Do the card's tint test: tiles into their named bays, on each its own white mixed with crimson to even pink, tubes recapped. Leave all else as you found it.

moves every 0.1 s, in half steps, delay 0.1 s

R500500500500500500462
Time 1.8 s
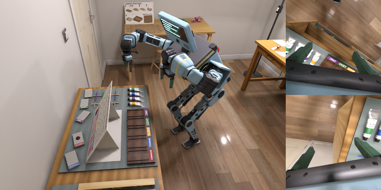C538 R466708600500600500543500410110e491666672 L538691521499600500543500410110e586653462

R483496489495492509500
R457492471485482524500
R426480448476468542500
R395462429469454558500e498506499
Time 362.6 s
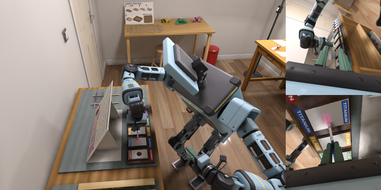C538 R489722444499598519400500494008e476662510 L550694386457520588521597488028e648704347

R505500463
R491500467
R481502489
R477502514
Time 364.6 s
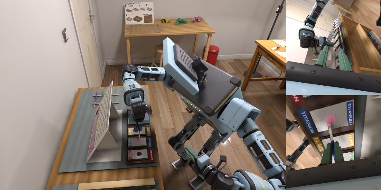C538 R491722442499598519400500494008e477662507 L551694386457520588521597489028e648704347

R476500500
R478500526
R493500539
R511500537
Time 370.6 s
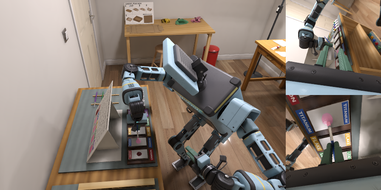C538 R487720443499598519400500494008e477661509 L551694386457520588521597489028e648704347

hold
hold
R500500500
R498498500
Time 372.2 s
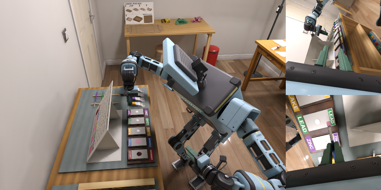C538 R475713492501599488400500494008e485671575 L550694386457520588521597489028e648704347

R469496609474500498500
R454496598468500497500
R430496584466500497500
R411498569470500496500
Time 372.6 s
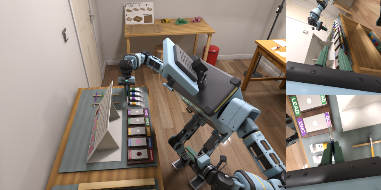C538 R468712516502594467400500493008e506682598 L551694386457520588521597489028e648704347

R402508560482500497500
R409524547
R434554523
R458582503500500502500
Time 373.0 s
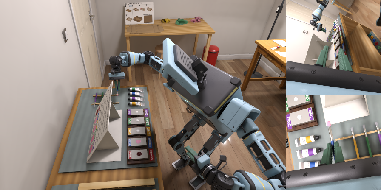C538 R449714530503588453400500494008e508684600 L550694386457520588521597489028e648704347

R480588496
R492578495500500500500
R498558496
R500542498
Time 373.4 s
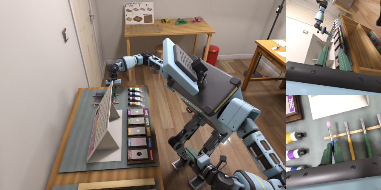C538 R443731530503588453400500494008e506684598 L550694386457520588521597489028e648704347

R500526500
R500514500
R500506500
hold
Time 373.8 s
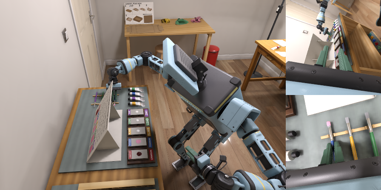C538 R443738530503588453400500494008e506684598 L550694386457520588521597489028e648704347

hold
hold
R500498500500500500518
hold
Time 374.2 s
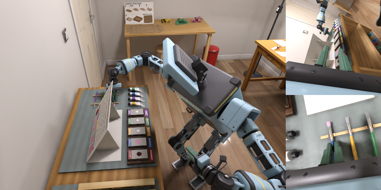C538 R443738530503588453400500494008e506684598 L550694386457520588521597489028e648704347

R500500500
hold
R500488504
R501466508
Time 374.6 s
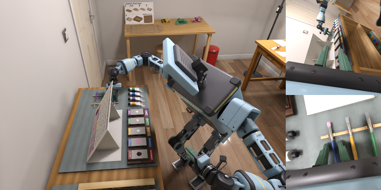C538 R443738530503588453400500494026e506684598 L550694386457520588521597489028e648704347

R499450512
R499446514
R491458511494500498500
R474478506482500497500
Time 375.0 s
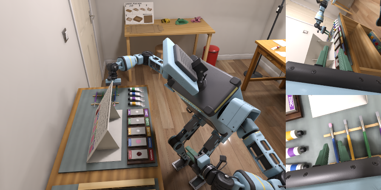C538 R442727533503588452400500494026e507684599 L551694386457520588521597489028e648704347

R456494503470500498500
R444500506462500497500
R450504506466500499500
R472512504482500499500
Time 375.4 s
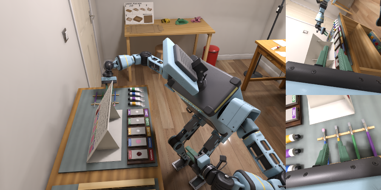C538 R432726534504573432400500494026e503684596 L550694386457520588522597489028e648704347

R492512503494500500500
R500506500498500500500
hold
hold
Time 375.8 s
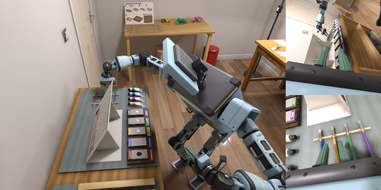C538 R431727535505571429400500493026e502684595 L551694386457520588521597489028e648704347

R500510496
R499520490
R499532486
R499538484
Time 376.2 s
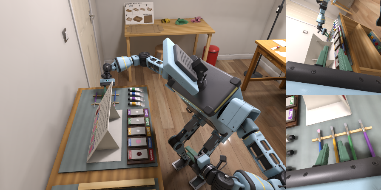C538 R430730533504571429400500494026e502684595 L550694386457520588521597489028e648704347

R499534484
R501526484
R501514488
R501508492
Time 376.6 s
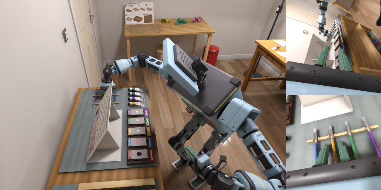C538 R430737530504571429400500494026e500685593 L550694386457520588521597489028e648704347

R500504496
R500502498
hold
R500500500500500500496
hold
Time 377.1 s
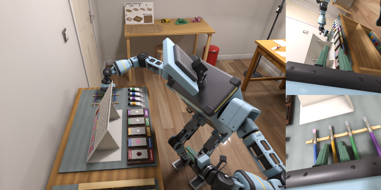C538 R430738529504571429400500494026e500685593 L550694386457520588521597489028e648704347

R500500500500500500496
R500500500500500500496
hold
R500500500500500500496
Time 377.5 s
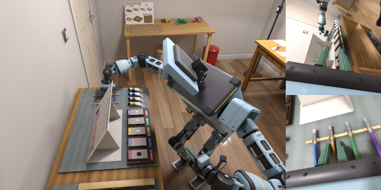C538 R430738529504571429400500494018e500685593 L550694386457520588521597489028e648704347

hold
R500500500500500500496
hold
R500500500500500500497
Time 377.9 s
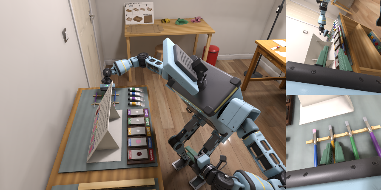C538 R430738529504571429400500494010e500685593 L550694386457520588521597489028e648704347

hold
hold
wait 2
R500484500
R502464502
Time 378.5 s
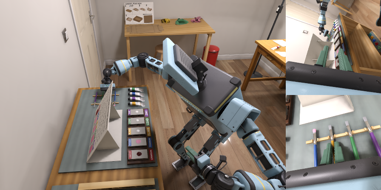C538 R430738529504571429400500494008e500685593 L550694386457520588521597489028e648704347

R508446501
R520440498504500500500
R552446496510500501500
R584458495516500501500
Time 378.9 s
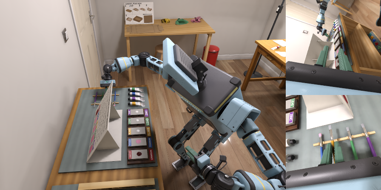C538 R432728529504571430400500494008e502684595 L550694386457520588521597489028e648704347

R604466496520500502500e563508541 Le500500500
R610472491522500502500
R599480480528500502500
R584490469534500501500
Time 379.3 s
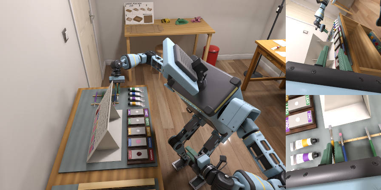C538 R453720528503581441400499494008e515685603 L551694386457520588521597489028e648704347

R567498455542500501500
R554504446546498500500
R548506442548500502500
R543502440546500502500
